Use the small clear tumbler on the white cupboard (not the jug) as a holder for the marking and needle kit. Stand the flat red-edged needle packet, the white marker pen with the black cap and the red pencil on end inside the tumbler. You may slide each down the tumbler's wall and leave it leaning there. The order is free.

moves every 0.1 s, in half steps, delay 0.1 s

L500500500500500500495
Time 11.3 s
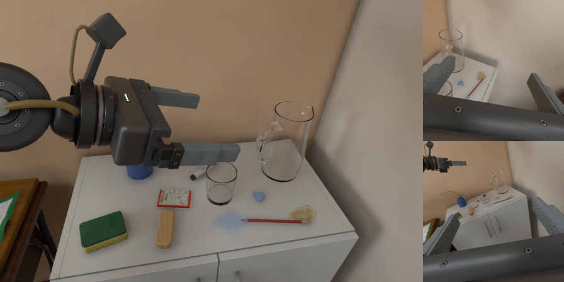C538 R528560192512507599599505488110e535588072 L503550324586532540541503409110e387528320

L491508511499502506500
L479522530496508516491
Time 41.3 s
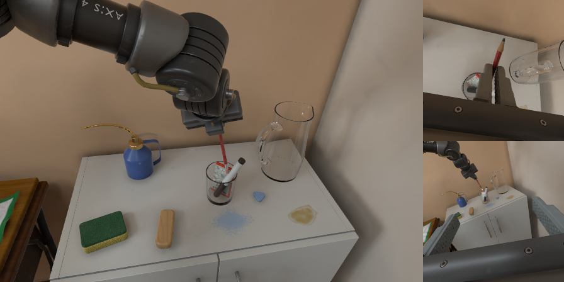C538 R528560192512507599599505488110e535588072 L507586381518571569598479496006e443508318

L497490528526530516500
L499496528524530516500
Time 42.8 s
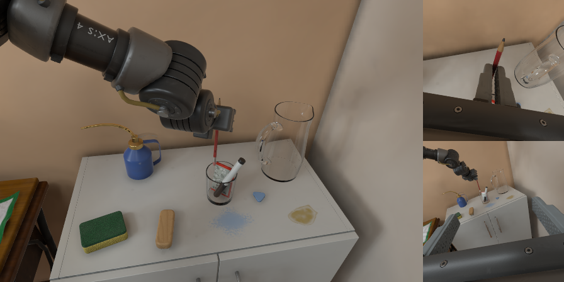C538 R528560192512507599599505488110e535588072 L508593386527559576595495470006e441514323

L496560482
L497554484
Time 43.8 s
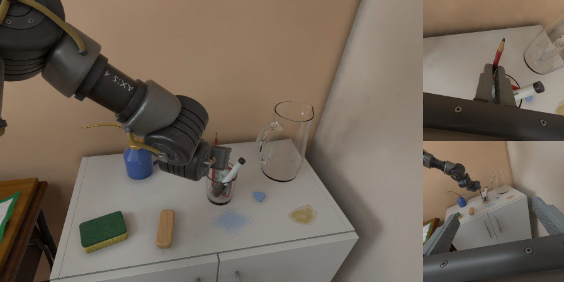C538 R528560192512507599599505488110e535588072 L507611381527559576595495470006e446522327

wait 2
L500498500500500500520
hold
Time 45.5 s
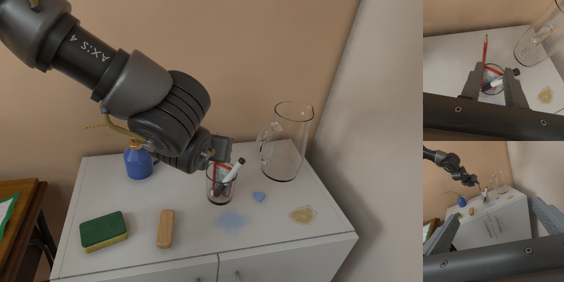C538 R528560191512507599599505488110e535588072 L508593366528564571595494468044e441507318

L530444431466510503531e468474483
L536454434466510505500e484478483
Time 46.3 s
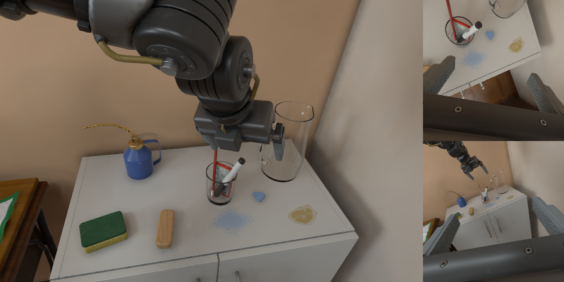C538 R528560192512507599599505488110e535588072 L521579345531589535591484461110e439503315

L507496491
hold
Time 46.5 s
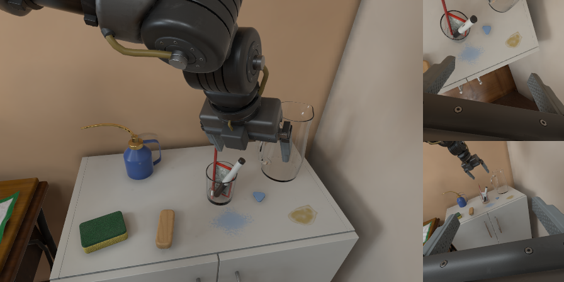C538 R528560191512507599599505488110e535588072 L522578343531589534591483461110e440503314

hold
hold
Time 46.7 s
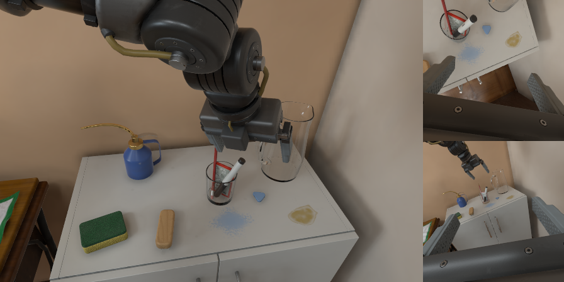C538 R528560192512507599599505488110e535588072 L522578343531589533591483461110e440503314

hold
hold
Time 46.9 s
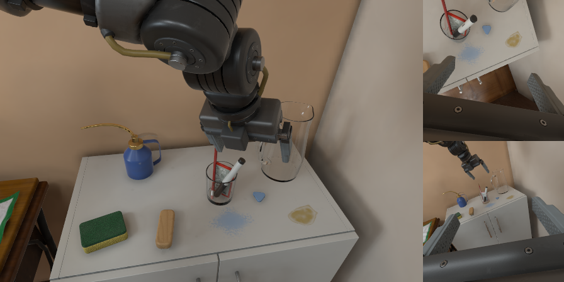C538 R528560192512507599599505488110e535588072 L522578343531589533591483461110e440503314

hold
hold
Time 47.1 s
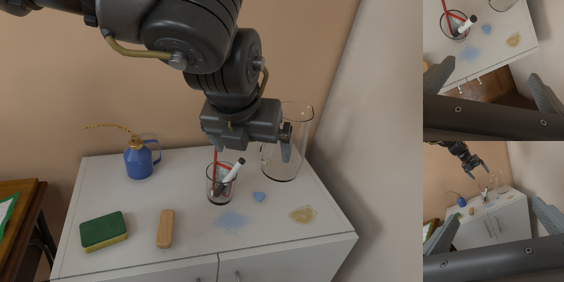C538 R528560192512507599599505488110e535588072 L522578343531589534591483461110e440503314

hold
hold
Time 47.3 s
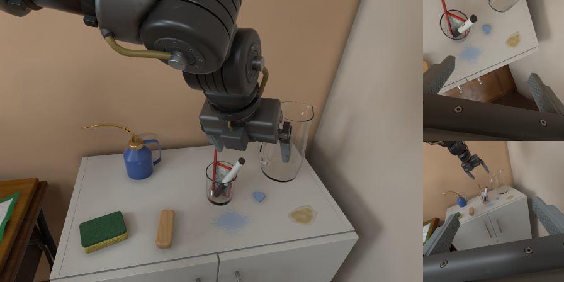C538 R528560192512507599599505488110e535588072 L522578344531589534591483461110e440503314

hold
hold
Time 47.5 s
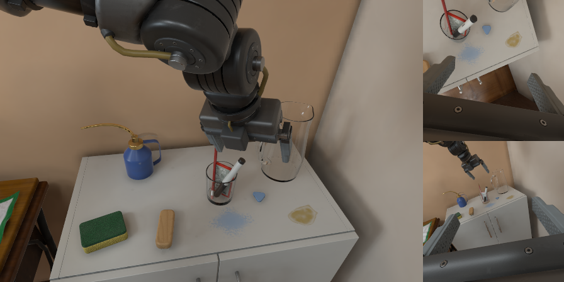C538 R528560192512507599599505488110e535588072 L522578343531589534591483461110e440503314

done
